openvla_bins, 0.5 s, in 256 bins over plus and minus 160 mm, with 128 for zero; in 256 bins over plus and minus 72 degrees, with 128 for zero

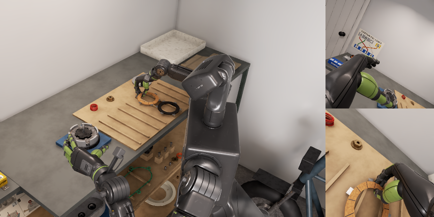R -111 -77 1949, -10 80 59, -81 -41 42, 9, tips 15 35 124, 23 59 125, 6 59 125, -10 41 58, -21 41 53. L -239 111 1193, -7 -38 92, 95 26 18, 96, tips 15 12 123, 21 -106 124, 4 -106 125, -13 -107 122, -28 -104 102. Base. Camera 1107, 9 -81 -58

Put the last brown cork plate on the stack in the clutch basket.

130 111 116 128 128 128 0 128 127 128 128 128 128 128 128 128 127 130 126 128 129 127 128 128 128 128 128 128 255 128 128 128 128 128 128 128 128 128 128 128 128 128 128 128 128 128 128
